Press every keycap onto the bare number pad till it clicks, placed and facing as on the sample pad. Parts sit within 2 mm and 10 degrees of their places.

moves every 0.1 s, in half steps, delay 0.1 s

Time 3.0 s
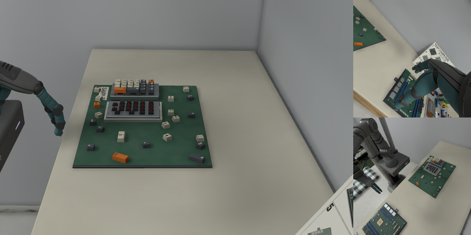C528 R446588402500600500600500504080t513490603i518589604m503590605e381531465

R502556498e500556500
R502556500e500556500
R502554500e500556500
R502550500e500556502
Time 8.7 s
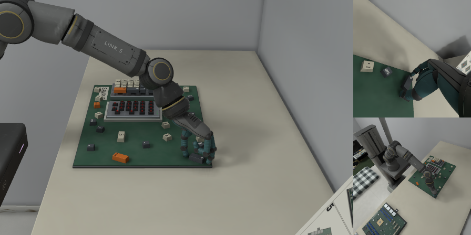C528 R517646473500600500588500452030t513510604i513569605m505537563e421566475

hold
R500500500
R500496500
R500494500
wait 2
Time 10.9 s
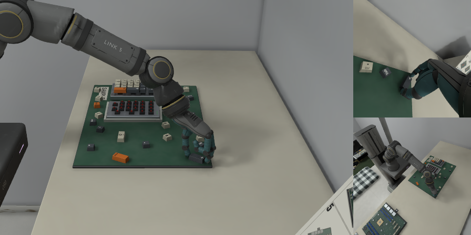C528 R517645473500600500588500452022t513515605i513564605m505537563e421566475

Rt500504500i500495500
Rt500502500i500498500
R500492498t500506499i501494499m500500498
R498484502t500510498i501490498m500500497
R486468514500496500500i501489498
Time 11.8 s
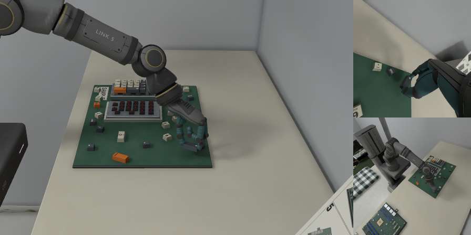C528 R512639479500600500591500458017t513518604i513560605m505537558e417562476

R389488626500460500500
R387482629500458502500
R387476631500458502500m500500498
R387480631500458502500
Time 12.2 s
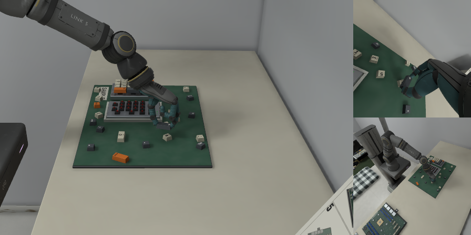C528 R495636499501600500598499478017t513518604i513560605m505537556e404554479

R389490626500462502500
R409498604500468502500m500501498
R430500579500476502500
R459506547
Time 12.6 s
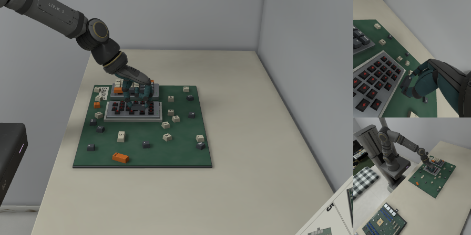C528 R478634517500600500600500498018t513518604i513560605m505537554e393550480

R481512524502492502500
R493514509
R500512502
hold
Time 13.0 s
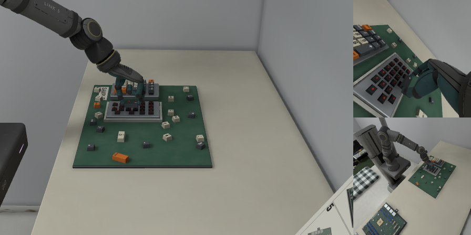C528 R474636522500600500600500503018t513518604i513560605m505538553e391550481

hold
R500500498
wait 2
R502508498
R502514500500498500500
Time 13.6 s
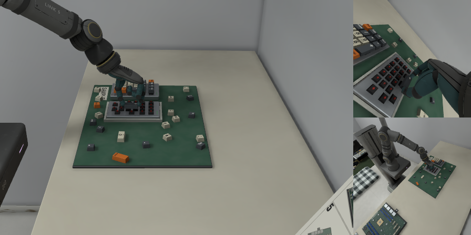C528 R474636522500600500600500503018t513518604i513560605m505538553e391550481

R502518500
R502516500
R502514498
R502514498
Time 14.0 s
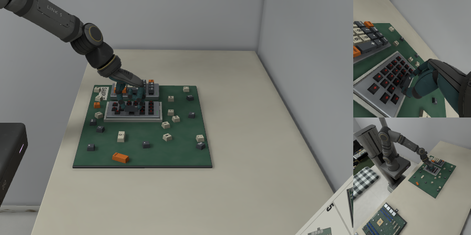C528 R475639522500600500600500504018t513518604i513560605m505538553e393551481

R500516498
R500518498
R500520498
hold
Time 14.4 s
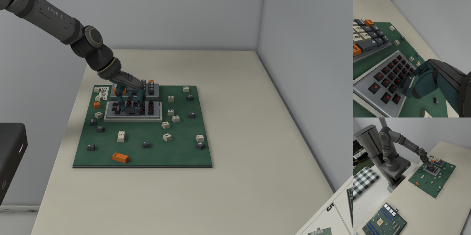C528 R475641522500600500600500504018t513518604i512560605m505538553e394551482

R500516498
hold
hold
hold
R500504498t501506499i501494499
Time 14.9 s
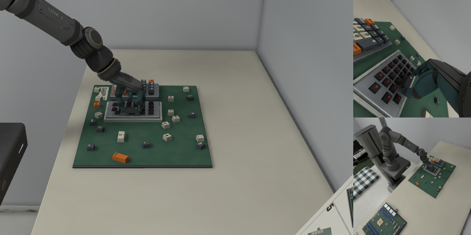C528 R475641522500600500600500504019t513517604i512560605m505538553e394551482

R500494498t499500500i500499500
R500490498t500499500i500501500
R502488498t500498500i500501500
R502476498t500498500i500502500
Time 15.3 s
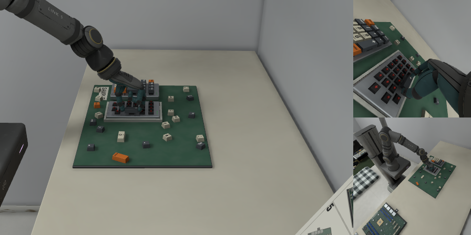C528 R475640522500600500600500504021t512516604i512562605m505538553e394551482

R502466498t500497500i500502500
R500470498t500497500i500503500m500500501
Ri500503500m500499505
Rm500498506
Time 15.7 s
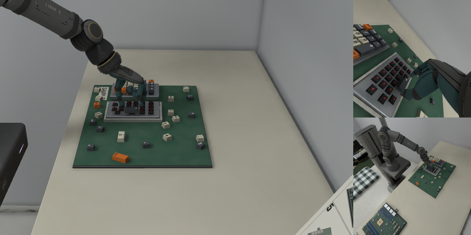C528 R475636522500600500600500504025t512513604i512564605m505538553e392550481

Ri500502500m500499506
Rm500500505
hold
R501498494t500503500i500497500m500500503
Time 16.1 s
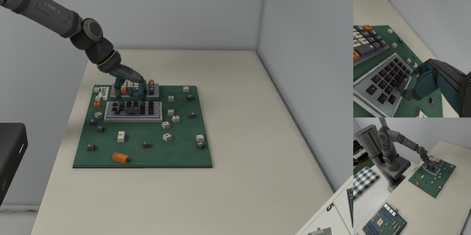C528 R475636522500600500600500504026t512513604i512566605m505536560e391550481

R494498471t500505500i500495500
R488498440500502498500
R479498404t500504500i500496500
R474502383500504500500t500504500i500496500
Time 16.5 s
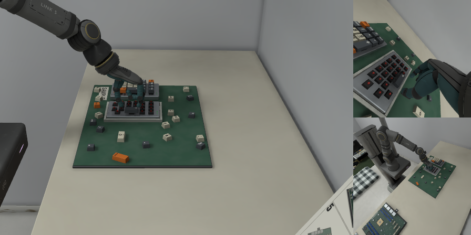C528 R474635517500600500600500503020t512517604i512562605m505536563e389550480

R474516381
R479530394t500503500i500497500
R488536426i501498500m500500499
R500530454t500501500i500499500m500501500
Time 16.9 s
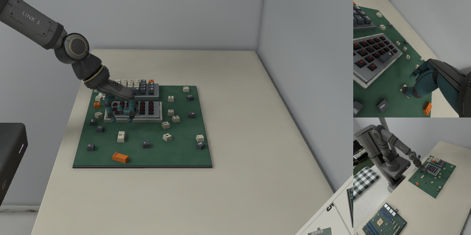C528 R470638499500600501600500502015t513520604i512558605m505536563e381548477

R505522478t500501500i500499500
R508514489t501505499i501495499m500500499
Rt500501500i500501500m499500500
Rt500504500i500497500m500500499
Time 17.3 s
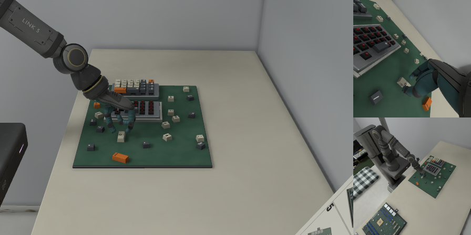C528 R470642495500600500600500502011t513523604i513556605m506537562e383548476

Rt499498501i499502501m500500501
Rt500502500i500498500m500500501
Rt500498500i500501500
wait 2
R500506500
R500514500500502500500
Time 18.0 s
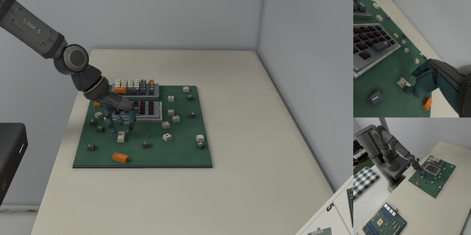C528 R471642495500600500600500502012t513522604i513557605m505537563e383548476

R500518500
R500516500
R500510500500500500500
hold
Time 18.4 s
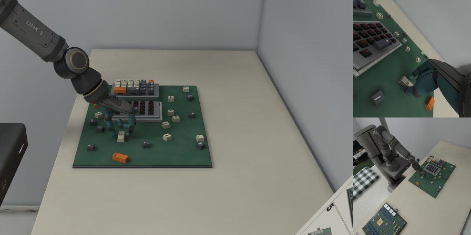C528 R471644495500600500600500501013t513522604i513557605m505537563e385549477

hold
hold
hold
Rt500505500i500496500
hold
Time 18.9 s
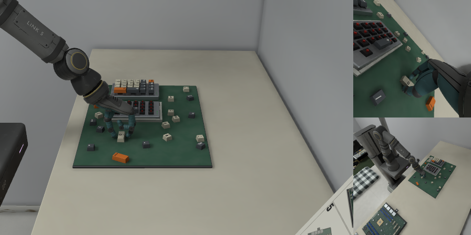C528 R470645495500600500600500501012t513522604i513557605m505537563e385549477

hold
Rt500504500i500496500
Rt500504500i500496500
R502498498i500496500
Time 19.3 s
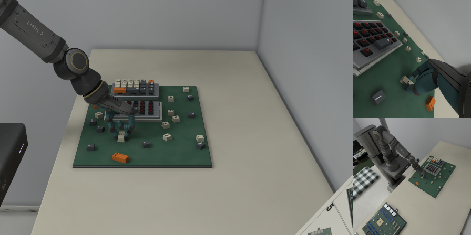C528 R470645495500600500600500501005t513527604i513553605m505537563e385549477

R502492498t500502499i500498499
R500482500500498500500t501506498i501494498m500500498
R499470504500490500500t501510496i502490496m500500497
R497462508500478500500t501510497
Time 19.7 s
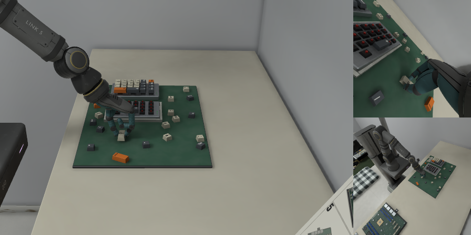C528 R471643495500600500600500502004t513527604i513552605m505537562e385549476

R496466514500464500500t501510497m500500497
R495478520500450500500m500500497
R497488524500442500500
R498494528500430500500m500500497
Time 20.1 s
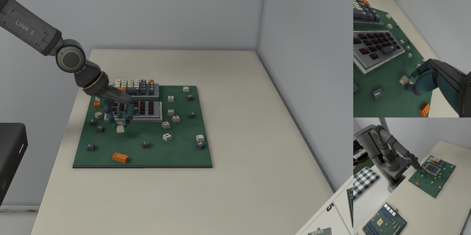C528 R469639498499600500598501521003t513528604i514551605m505537558e381548476

R497494534500420500500
R497494538502412498500
R496484546502398498500m500500498
R492470553502380498500
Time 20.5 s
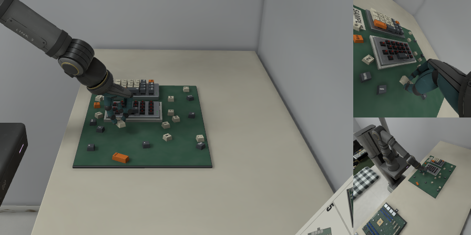C528 R468638503499600499581502559003t513528604i514551605m505537556e384548476

R490466557502364498500
R490474559502356500500m500501498
R488488559502352500500
R487496561502350500500
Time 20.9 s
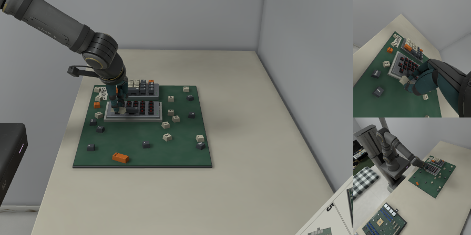C528 R467634512500600499522501598004t513528604i514551605m505538554e393550477

R485500561502350502500
R487502561500352502500
R487504561500352502500
R488504559500354502500
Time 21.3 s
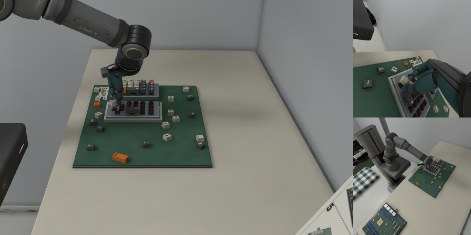C528 R465633522500600500444500583004t513528604i514551605m505538553e410558482

R488504557500362502500
R489504551500378500500
R492504541500402500500
R494500529500430500500
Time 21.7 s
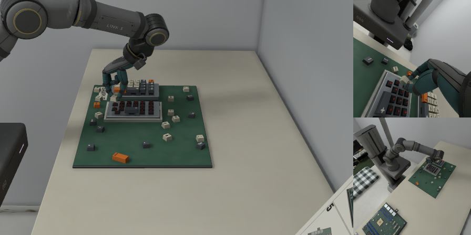C528 R463634531500600500403500523004t513528604i514551605m505538553e421569491

R496502518500456500500
R497510508
R498512502
R500512500
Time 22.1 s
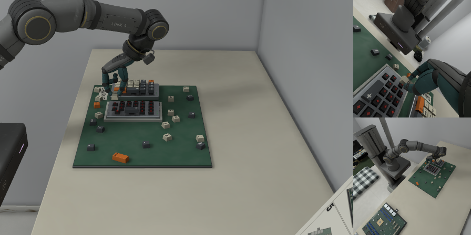C528 R462635534500600500400500498004t513528604i514551605m505538553e424574496

hold
hold
hold
R500500498
R500508498
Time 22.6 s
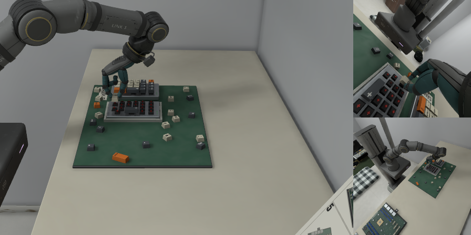C528 R462637534500600500400500497004t513528604i514551605m505538553e424575497

R500514498
R498516498
R498514498
R500514498
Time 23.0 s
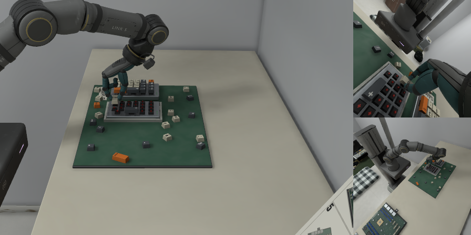C528 R462639534500600500400500498004t513528604i514551605m505538553e424575497

R500514498
R500516498
R500518498
R500518498
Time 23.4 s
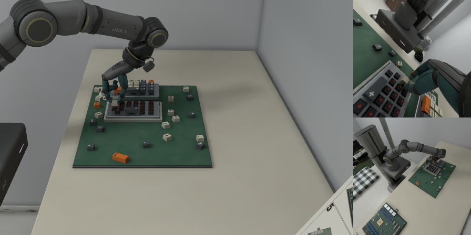C528 R462640534500600500400500498004t513528604i514551605m505538553e424575497

R500518498
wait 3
R502504498t501505499i500495499
R502496498t500499500i500499500
R500492498i500501500
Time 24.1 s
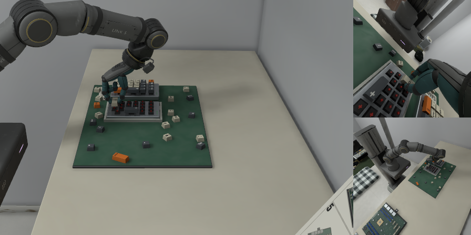C528 R462641534501600500400501498004t513528604i513551605m505538553e424576497

R500488500t500498500i500501500
R500476500t500498500i500502500
R496466499
R477470503500490500500t500498500m500500501
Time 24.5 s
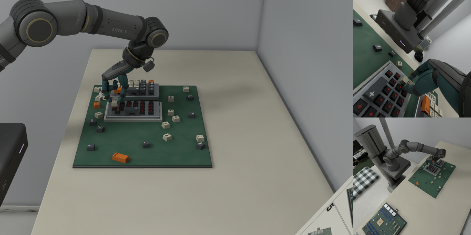C528 R462639534500600500400500498007t513526604i513553605m505538553e424575496

R456480508500480500500t500497500i500502500m500499504
R440494512500470500500m500500505
R435502515500468500500m500499503
R450516511500476500500i499501500m500498504
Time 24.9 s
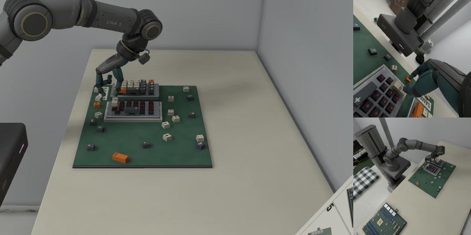C528 R457636535500600500401500489011t512523604i513556605m505537556e421571496

R469528506m500499504
R483532504m500500504
R488526502m500501503
R490518503
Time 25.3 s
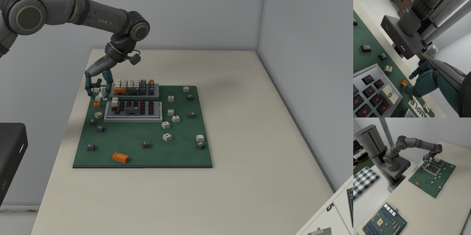C528 R451639537500600500402500479011t512522604i512557605m505536560e418569497

R492510501
hold
R498502500
hold
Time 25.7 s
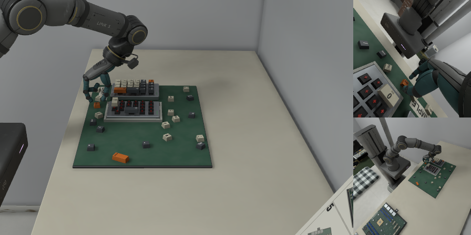C528 R449642537500600500402500479012t512522604i512557605m505537562e418569497

hold
R500508498
R500514498500498502500
R500518498
R500514498
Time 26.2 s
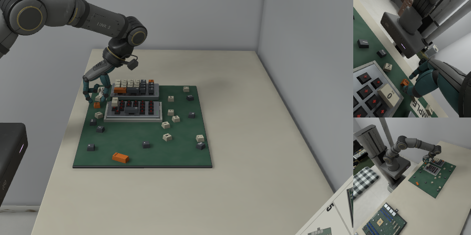C528 R449643537500600500402500479012t512522604i512557605m505537562e419569497

R500508498
hold
hold
hold
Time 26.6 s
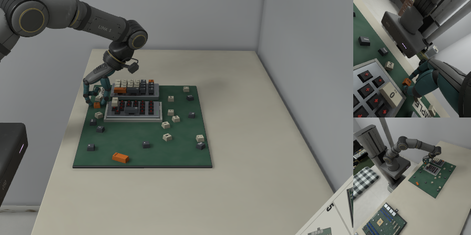C528 R449645537499600500402499478012t512522604i512557605m505537562e419570498

R500500498t500502500i500498500
Rt500504500i500496500
hold
Rt500503500i500496500
Rt500503500i500496500
R500498498i500496500
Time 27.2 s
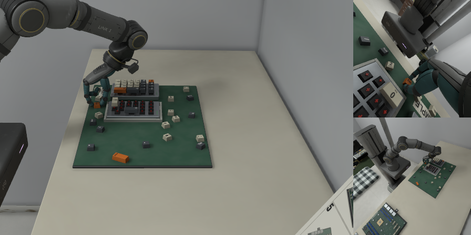C528 R449645537500600500402499478006t513526604i513553605m505537562e419570498

R500490498t500499500i500499500
R502480498502502498500t501503499i501496498m500500499
R504454499502512498500t501508498i501492497m500500497
R510432499500526500500t501511497i501491497
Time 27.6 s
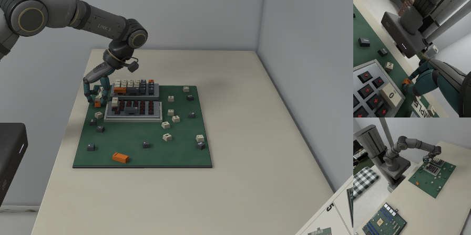C528 R449643537500600500402500479005t513526604i513551605m505537562e419570498

R520438499500552500500m500500497
R533458499500578500500m500500497
R543478496500608500500i502491497
R553488497502630500500m500500497
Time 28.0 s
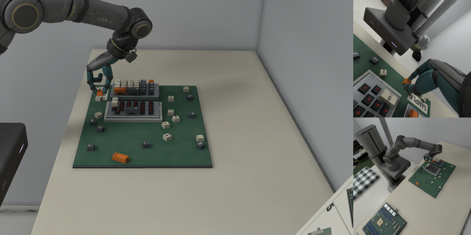C528 R452635537501600500400501508004t513527604i513551605m506537558e418567495

R559492496502646500500e473466460
R563494499502654500500
R563496497502656500500m500500498
R563496497502658500500
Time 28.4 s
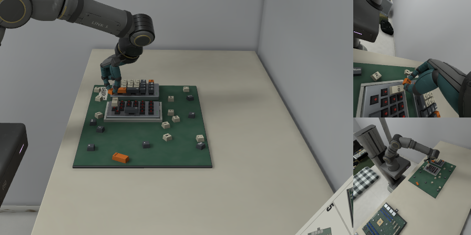C528 R461634538500600499434501575004t513527604i514551605m506537556e415563488

R563498495502658500500
R563498495502658498500m500501498
R563500495502658498500
R563500497500656498500
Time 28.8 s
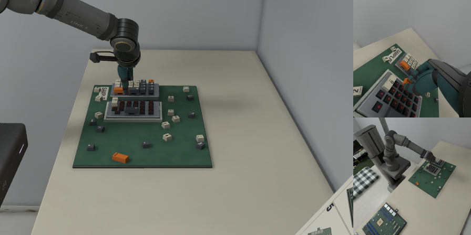C528 R471634537499600499514501599004t513527604i514551605m506538553e405556485

R559502498500646498500
R553502499503634496500
R550500503503622494500
R548500503501614494500e468522598
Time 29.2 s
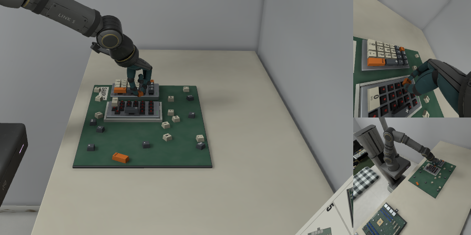C528 R480635537497600499580503560004t513527604i514551605m506538553e398554488

R542498504501600494500
R534498503499578494500t502510497
R522500501499552494500
R512508500497530495500
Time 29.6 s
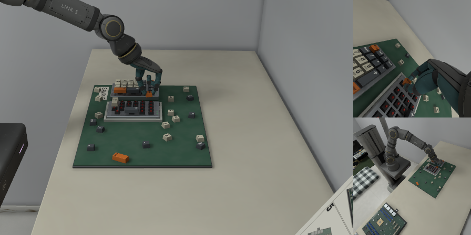C528 R486635537498600501599501512004t513527604i514551605m506538553e394557502

R506514499
R502512498
R500508498
R500504498
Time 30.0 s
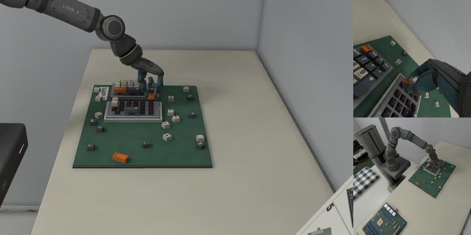C528 R487637537500600500600500502004t513528604i514551605m506538553e393560507

hold
hold
hold
R500504498
R500508498
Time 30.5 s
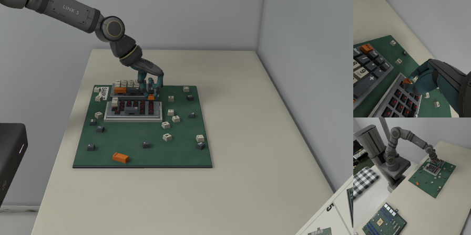C528 R487637537500600499600500502004t513528604i514551605m506538553e393560508

R500512498
R500512498
R500514498
R500514498
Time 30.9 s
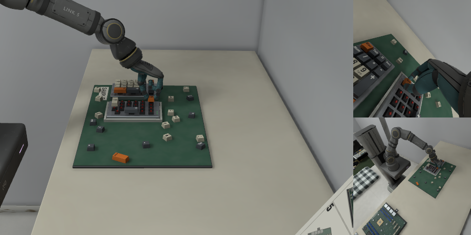C528 R487639537500600499600500502004t513528604i514551605m506538553e394561508

R500516498
R500516498
R500518498
R500518498
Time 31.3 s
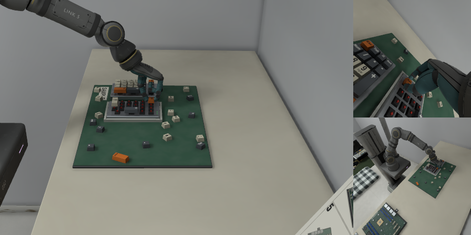C528 R487641537500600500600500502004t513527604i514551605m506538553e394561509

hold
hold
Rt503510497i500492498
hold
hold
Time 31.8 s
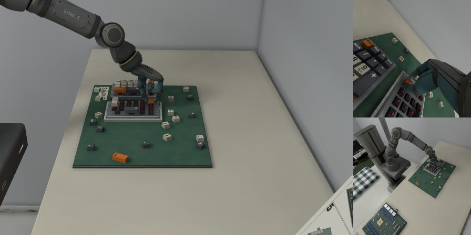C528 R487641537501600500600499502005t513527604i514551605m506538553e394561509

R500502500t501505499i501496499
R500492498t499500500i501500500
R500490498t500499500
R500486498t500498500i500501500
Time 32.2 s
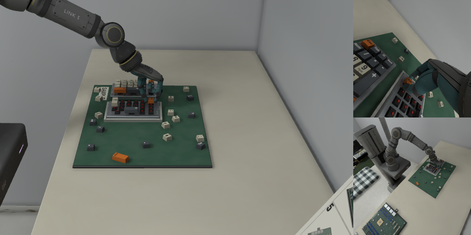C528 R487641537500600500600500503005t513527604i513552605m506538553e394561509

R500476500t500498500i500502500
R506466503502496500500t500498500
R530468516502484500500t500498500m500500501
R562480533500470500500t500498500i500502500m500499504
